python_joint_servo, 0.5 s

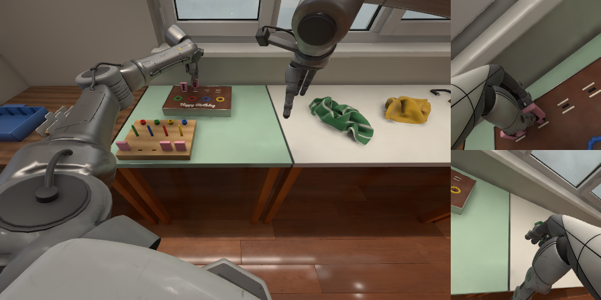R joints 106 37 -68 98 -105 93 -98, 559 54 247, 0 0 -100, 100 0 0, 104, tips 9 -10 133, 25 112 135, 7 113 135, -11 113 131. L joints 66 62 -56 63 60 -64 42, 814 545 100, 0 0 -100, -92 -40 0, 7, tips 17 -39 134, 26 -62 135, 7 -62 135, -11 -47 60. Torso joints 570. Base. Camera 127 36 487, 60 29 -74, 43 -90 0
right.servo_j([1.850, 0.648, -1.192, 1.709, -1.839, 1.617, -1.702])
right.gripper.move(0.104)
right.move_thumb(0.009, -0.010, 0.133)
right.move_index(0.025, 0.112, 0.135)
right.move_middle(0.007, 0.113, 0.135)
right.move_ring(-0.011, 0.113, 0.131)
left.servo_j([1.154, 1.082, -0.976, 1.108, 1.052, -1.112, 0.739])
left.gripper.move(0.007)
left.move_thumb(0.017, -0.039, 0.134)
left.move_index(0.026, -0.062, 0.135)
left.move_middle(0.007, -0.062, 0.135)
left.move_ring(-0.011, -0.047, 0.060)
torso.move(0.570)
base.move(0.000, 0.000, 0.000)

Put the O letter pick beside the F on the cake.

right.servo_j([1.850, 0.648, -1.191, 1.710, -1.839, 1.618, -1.702])
left.servo_j([1.157, 1.069, -0.977, 1.084, 1.048, -1.108, 0.737])
left.gripper.move(0.000)
left.move_thumb(0.015, -0.055, 0.128)
left.move_index(0.024, -0.054, 0.132)
left.move_middle(0.006, -0.054, 0.131)
